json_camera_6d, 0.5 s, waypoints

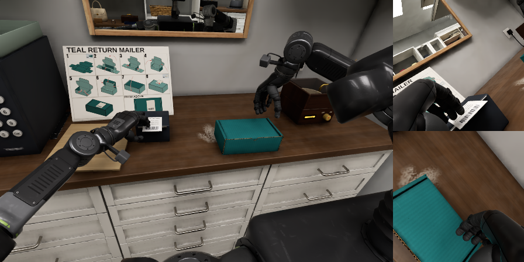R 246 -65 701, 10 95 28, -40 -22 89, 72, tips 15 3 124, 21 91 126, 4 90 126, -12 91 122, -27 92 108. L -180 0 683, 26 24 94, -35 92 -14, 32, tips 15 -23 125, 20 -71 126, 4 -71 125, -13 -71 122, -28 -74 109. Base. Camera 485, 6 -81 -58
{"right": {"position": [0.246, -0.065, 0.701], "rotation": [-0.911, 0.203, -0.358, -0.398, -0.220, 0.891], "gripper": 0.072, "thumb": [0.015, 0.003, 0.124], "index": [0.021, 0.091, 0.126], "middle": [0.004, 0.090, 0.126], "ring": [-0.012, 0.091, 0.122], "little": [-0.027, 0.092, 0.108]}, "left": {"position": [-0.180, 0.000, 0.683], "rotation": [0.900, 0.292, -0.323, -0.352, 0.925, -0.144], "gripper": 0.032, "thumb": [0.015, -0.023, 0.125], "index": [0.020, -0.071, 0.126], "middle": [0.004, -0.071, 0.125], "ring": [-0.013, -0.071, 0.122], "little": [-0.028, -0.074, 0.109]}, "base": [0.000, 0.000, 0.000]}

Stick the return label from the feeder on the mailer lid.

{"right": {"position": [0.246, -0.065, 0.701], "rotation": [-0.911, 0.203, -0.358, -0.398, -0.219, 0.891], "gripper": 0.073, "thumb": [0.015, 0.003, 0.124], "index": [0.021, 0.091, 0.126], "middle": [0.004, 0.090, 0.126], "ring": [-0.012, 0.091, 0.122], "little": [-0.027, 0.093, 0.108]}, "left": {"position": [-0.176, -0.007, 0.691], "rotation": [0.901, 0.292, -0.320, -0.351, 0.925, -0.144], "gripper": 0.028, "thumb": [0.015, -0.026, 0.125], "index": [0.021, -0.068, 0.126], "middle": [0.004, -0.069, 0.125], "ring": [-0.012, -0.068, 0.122], "little": [-0.028, -0.071, 0.109]}, "base": [0.000, 0.000, 0.000]}
